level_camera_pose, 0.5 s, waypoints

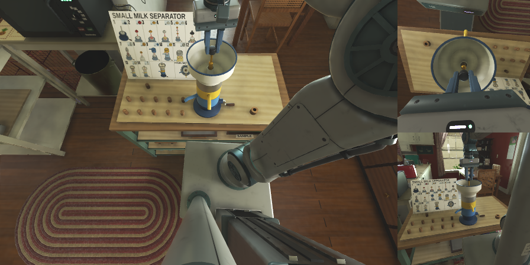R 44 327 415, 0 100 0, -99 0 -16, 22. Base. Head 3 69. Camera 678, 0 93 36, 100 0 0
R511582354500600500401500484022 B500500500 E500500

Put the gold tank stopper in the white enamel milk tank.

R511583354500600500401500484036
